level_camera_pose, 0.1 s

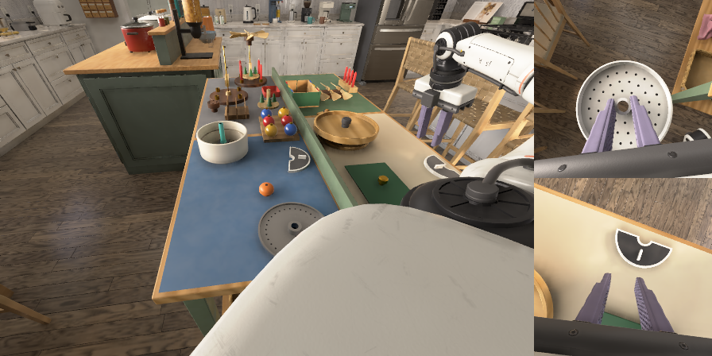R 481 330 581, 27 96 9, 33 0 -94, 40. L -429 251 19, -24 91 33, 81 0 59, 24. Base. Head -54 40. Camera 445, 0 64 77, 100 0 0
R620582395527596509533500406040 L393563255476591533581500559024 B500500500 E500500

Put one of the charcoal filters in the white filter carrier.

R631588394528596506522500403040 L393563255476591533581500559000
